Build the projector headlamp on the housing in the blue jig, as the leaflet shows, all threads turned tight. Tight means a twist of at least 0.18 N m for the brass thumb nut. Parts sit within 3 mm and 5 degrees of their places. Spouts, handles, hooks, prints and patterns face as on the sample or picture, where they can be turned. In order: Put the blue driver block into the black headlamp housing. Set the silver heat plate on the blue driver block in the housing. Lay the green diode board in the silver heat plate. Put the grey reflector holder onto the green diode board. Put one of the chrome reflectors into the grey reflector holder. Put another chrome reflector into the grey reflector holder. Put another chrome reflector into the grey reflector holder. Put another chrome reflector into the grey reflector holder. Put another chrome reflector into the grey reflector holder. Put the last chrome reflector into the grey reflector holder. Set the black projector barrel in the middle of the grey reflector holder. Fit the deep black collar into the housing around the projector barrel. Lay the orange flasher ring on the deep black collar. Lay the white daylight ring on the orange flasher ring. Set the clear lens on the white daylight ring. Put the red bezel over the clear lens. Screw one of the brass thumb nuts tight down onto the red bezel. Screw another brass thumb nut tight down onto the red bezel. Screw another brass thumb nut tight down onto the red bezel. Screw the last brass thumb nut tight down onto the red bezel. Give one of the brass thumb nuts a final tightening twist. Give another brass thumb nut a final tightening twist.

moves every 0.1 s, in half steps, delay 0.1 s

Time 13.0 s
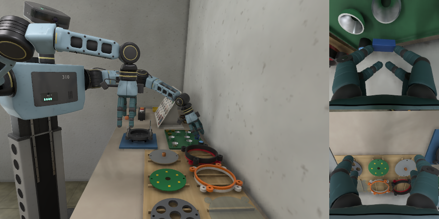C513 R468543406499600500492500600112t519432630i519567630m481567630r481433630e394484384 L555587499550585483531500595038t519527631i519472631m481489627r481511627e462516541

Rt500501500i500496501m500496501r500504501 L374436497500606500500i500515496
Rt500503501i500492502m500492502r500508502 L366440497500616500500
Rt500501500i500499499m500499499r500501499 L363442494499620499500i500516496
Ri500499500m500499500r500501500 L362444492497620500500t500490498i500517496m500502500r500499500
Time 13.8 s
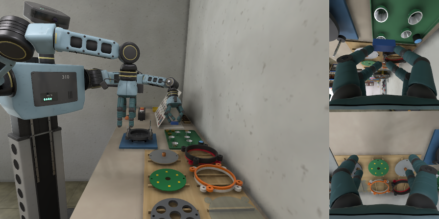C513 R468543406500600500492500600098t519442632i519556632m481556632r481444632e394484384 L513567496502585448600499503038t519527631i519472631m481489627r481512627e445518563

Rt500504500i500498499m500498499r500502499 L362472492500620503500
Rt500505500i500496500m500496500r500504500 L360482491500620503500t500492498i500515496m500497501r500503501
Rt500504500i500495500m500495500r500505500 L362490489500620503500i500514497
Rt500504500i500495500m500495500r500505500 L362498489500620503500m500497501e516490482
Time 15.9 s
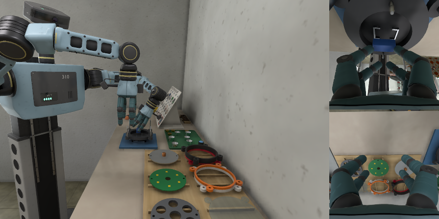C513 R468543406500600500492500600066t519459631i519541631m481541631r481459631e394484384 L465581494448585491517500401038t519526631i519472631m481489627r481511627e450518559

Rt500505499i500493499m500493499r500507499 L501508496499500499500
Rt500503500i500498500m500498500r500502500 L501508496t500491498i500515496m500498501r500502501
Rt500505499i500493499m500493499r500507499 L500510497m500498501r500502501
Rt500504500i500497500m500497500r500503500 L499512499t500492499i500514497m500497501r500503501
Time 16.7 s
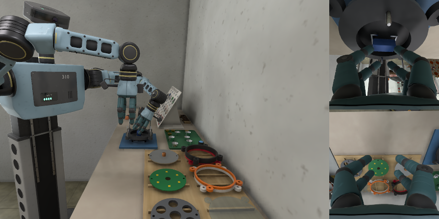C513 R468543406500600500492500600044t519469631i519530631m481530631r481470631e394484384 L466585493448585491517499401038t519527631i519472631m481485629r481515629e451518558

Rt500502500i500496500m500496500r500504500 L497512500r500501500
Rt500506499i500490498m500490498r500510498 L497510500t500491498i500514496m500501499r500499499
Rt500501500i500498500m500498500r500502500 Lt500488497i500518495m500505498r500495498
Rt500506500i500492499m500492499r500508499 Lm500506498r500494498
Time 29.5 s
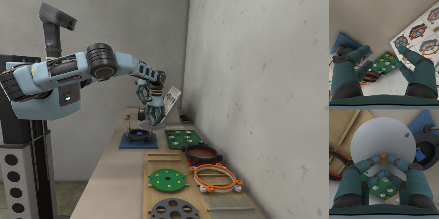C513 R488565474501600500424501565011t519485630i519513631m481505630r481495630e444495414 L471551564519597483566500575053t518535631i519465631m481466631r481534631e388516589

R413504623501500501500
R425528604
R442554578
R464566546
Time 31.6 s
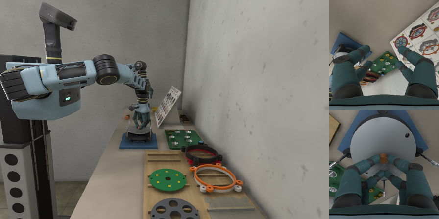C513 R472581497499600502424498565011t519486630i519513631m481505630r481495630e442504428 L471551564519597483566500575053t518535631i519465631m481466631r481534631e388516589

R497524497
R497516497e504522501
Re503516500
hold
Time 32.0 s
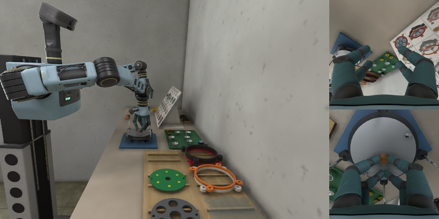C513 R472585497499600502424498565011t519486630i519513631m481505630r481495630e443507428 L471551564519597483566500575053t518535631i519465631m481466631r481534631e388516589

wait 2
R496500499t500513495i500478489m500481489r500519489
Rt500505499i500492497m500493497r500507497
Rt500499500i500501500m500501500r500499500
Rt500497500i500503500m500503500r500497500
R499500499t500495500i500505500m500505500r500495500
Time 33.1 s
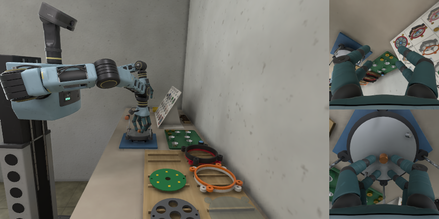C513 R472585497499600502424498565034t519473631i519524631m481520631r481480631e443507428 L471551564519597483566500575053t518535631i519465631m481466631r481534631e388517589

hold
R497496497
R497478497m500501500r500499500
R497454497
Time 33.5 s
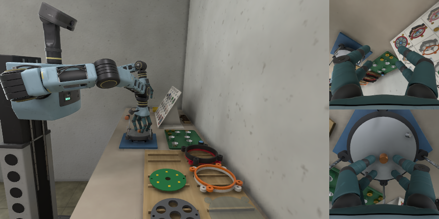C513 R472585497499600502424498565032t519476631i519525631m481523631r481477631e443507428 L471550564519597483566500575053t518535631i519465631m481466631r481534631e388517589

R499426496
R499412490t500493500i500506500m500507500r500493500
R508412470500504500500t500482500i500518500m500519500r500481500
R515426446500510500500t500471500i500529500m500530500r500470500
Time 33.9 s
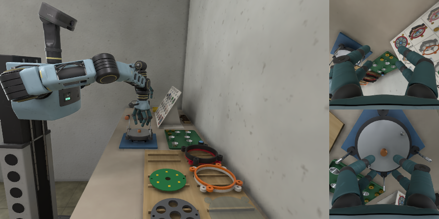C513 R472574496500600502424498565038t519473631i519527631m481527631r481473631e442502427 L471550564519597483566500575053t518535631i519465631m481466631r481534631e388517589

R524452424500514500500t500464500i500537500m500537500r500463500
R528474408500518500500t500464493i500540492m500540492r500460492
R531488400499520501500t500474491
R533494396499520501500t500486493
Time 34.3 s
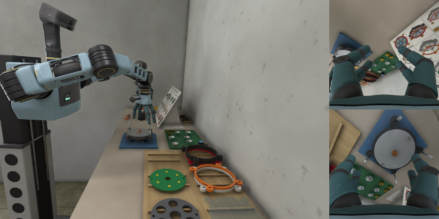C513 R477566483500600502430498572112t519427627i519571628m481571627r481429627e443495414 L471550564519597483566500575053t518535631i519465631m481466631r481534631e388517589

R533496396499520501500t500494497
R531498394499520501500
R531500394497520500500
R533500396497520500500
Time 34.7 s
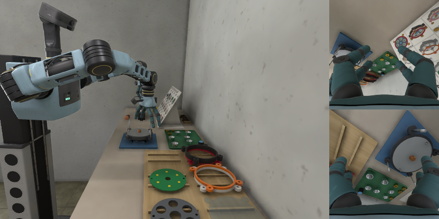C513 R482566467500600502439498579112t519421623i519578624m481578624r481422624e444493401 L471550564519597483566500575053t518535631i519465631m481466631r481534631e388517589

R533502396497520500500
R533504396500520500500
R533512396500520500500
R533518396500520500500
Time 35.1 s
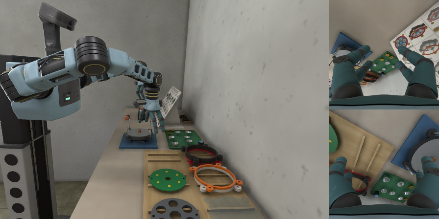C513 R488567453500600502446499584112t519421623i519578624m481578624r481422624e443493393 L471550564519597483566500575053t518535631i519465631m481466631r481534631e388517589

R531526397497520500500e492510452
R531532400497518500500e492512457
R530536401497518500500
R531538403499518499500
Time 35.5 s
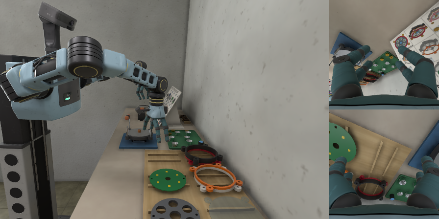C513 R494572435500600501457499590112t519421623i519578624m481578624r481422624e441495382 L471550564519597483566500575053t518535631i519465631m481466631r481534631e388517589

R531538403499518499500
R531538403500518500500
R530540401500520500500e496538462
R530540401499520499500e496544462
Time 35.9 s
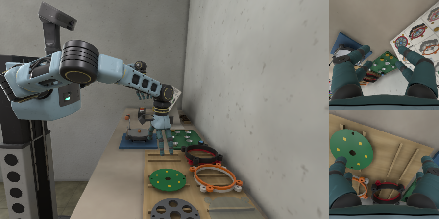C513 R499578420500600501466499594112t519421623i519578624m481578624r481422624e440499376 L471550564519597483566500575053t518535631i519465631m481466631r481534631e388517589

R528540403497520500500e493540467
R530538404497518500500
R525534414499516499500
R521528430499514499500t500498498i500502498m500502498r500498498
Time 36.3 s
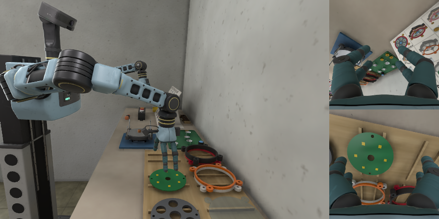C513 R504583407500600500475499597112t519421623i519578624m481578624r481422624e440504372 L471550564519597483566500575053t518535631i519465631m481466631r481534631e387517589

R512518452
hold
hold
hold
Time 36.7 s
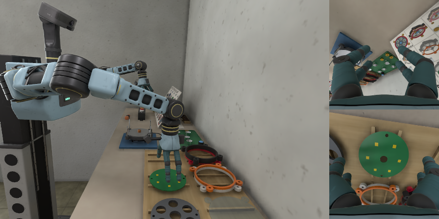C513 R506586399500600500480500598112t519420622i519580622m481580622r481420622e439507370 L471550564519597483566500575053t518535631i519465631m481466631r481534631e387517589

hold
hold
hold
R499498501
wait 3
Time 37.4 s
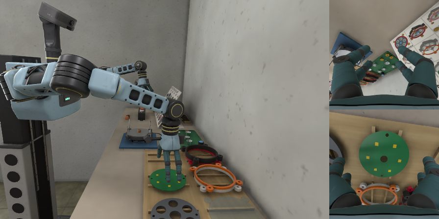C513 R506586399500600500480500598112t519419622i519580622m481580622r481420622e439507370 L471550564519597483566500575053t518535631i519465631m481466631r481534631e388517589

hold
R499518499500498500500
R500534500500496500500
R500548500500494500500
R500550500
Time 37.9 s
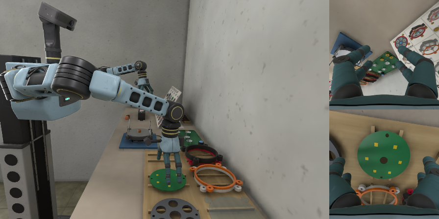C513 R506590400500600500479500598112t519419622i519580622m481580622r481420622e440508370 L471550564519597483566500575053t518535631i519465631m481466631r481534631e388517589

R497548500
R497540500t500505504i500495504m500495504r500505504
Rt500511508i500489508m500489508r500511508
R499512499t500511507i500489507
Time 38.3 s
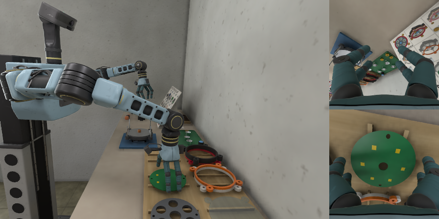C513 R507597400500600500477500597112t519424625i519576625m481577625r481423625e441513372 L471550564519597483566500575053t518535631i519465631m481466631r481534631e387517589

Rt500508505m500492505r500508505
Rt500504501i500493502m500494502r500506502
Rt500508503i500487505m500487504r500512504
R497500497t500511504i500481506m500482506r500517506
R497486497t500511504r500517506
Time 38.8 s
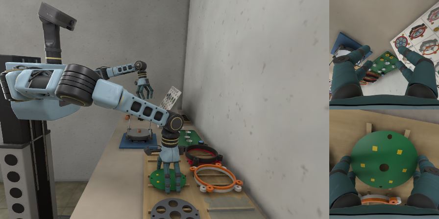C513 R507598400500600500477500597112t519429628i519571628m481572628r481428628e441513372 L471550564519597483566500575053t518535631i519465631m481466631r481534631e388517589

R496468499
R496436504
R490412515
R478406549
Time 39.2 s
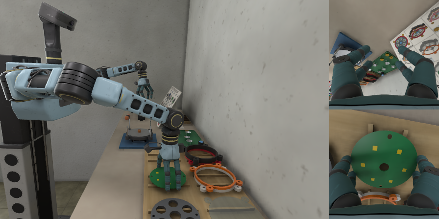C513 R507594400500600500477500597112t519430628i519571628m481571628r481429628e440511371 L471551564519597483566500575053t518535631i519465631m481466631r481534631e388517589

R465414584
R452428614e504450530
R446440631e508452543
R441446638501498501500
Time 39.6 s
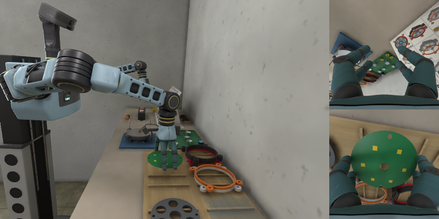C513 R501579413501600500477501597112t519430628i519571628m481571628r481429628e440501374 L471550564519597483566500575053t518535631i519465631m481466631r481534631e388516589

R440450639
R440452639
R440454639
R440462642
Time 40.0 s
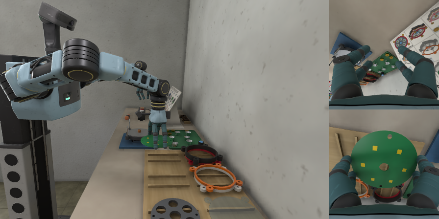C513 R494572433501600500477500597112t519430628i519571628m481571628r481429628e441496380 L471550564519597483566500575053t518535631i519465631m481466631r481534631e388516589

R440470645
R438482646
R438490646
R438498646
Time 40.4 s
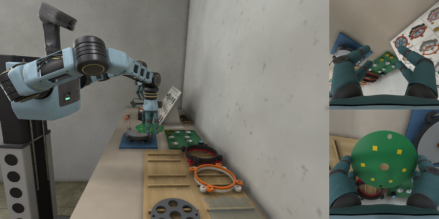C513 R484566456500600500476501597112t519430628i519571628m481571628r481429628e443493394 L471550564519597483566500575053t518535631i519465631m481466631r481534631e388516589

R438500646
R438506643
R441516635
R453544607
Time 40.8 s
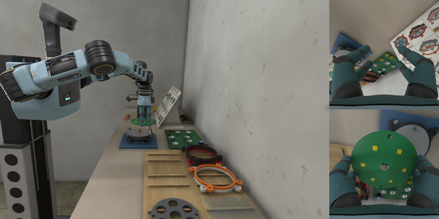C513 R475566479500600499476501597112t519430628i519571628m481571628r481429628e443494411 L471550564519597483566500575053t518535631i519465631m481466631r481534631e388516589

R468572570
R484582535
R493574513
R496550501
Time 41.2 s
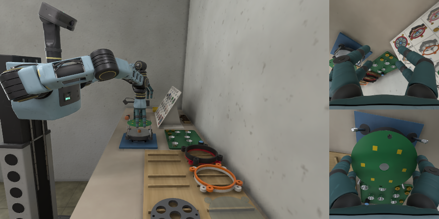C513 R469577494500600500476500597112t519430628i519571628m481571628r481429628e443501425 L471551564519597483566500575053t518535631i519465631m481466631r481534631e388516589

hold
hold
hold
hold
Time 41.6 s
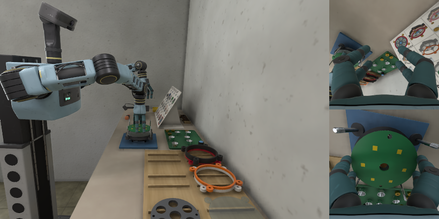C513 R468582494500600500476500597112t519430628i519571628m481571628r481429628e443503425 L471550564519597483566500575053t518535631i519465631m481466631r481534631e388516589

hold
hold
hold
R499498496
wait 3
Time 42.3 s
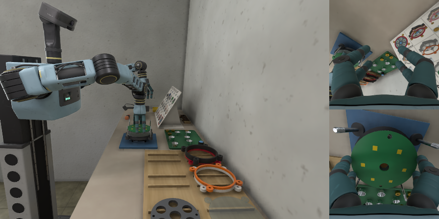C513 R469582494500600500476500597112t519430628i519571628m481571628r481429628e443503425 L471550564519597483566500575053t518535631i519465631m481466631r481534631e388516589

hold
R499500499
R500504497
R500508497
R500512497
R499516499t499511504i501482506m501483506r501515505
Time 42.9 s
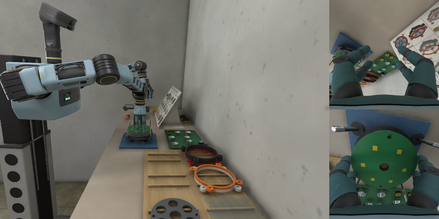C513 R469583493500600500476500597112t519430628i519571628m481571628r481429628e443503425 L471550564519597483566500575053t518535631i519465631m481466631r481534631e388516589

R499518499
R497518497
R497518497
hold
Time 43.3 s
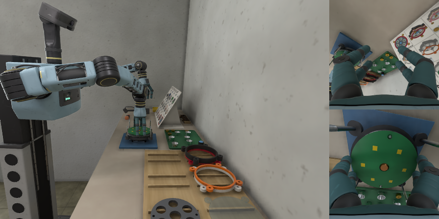C513 R469586494500600500476500597112t519430628i519571628m481571628r481429628e443505425 L471550564519597483566500575053t518535631i519465631m481466631r481534631e388516589

hold
R499502499
hold
hold
hold
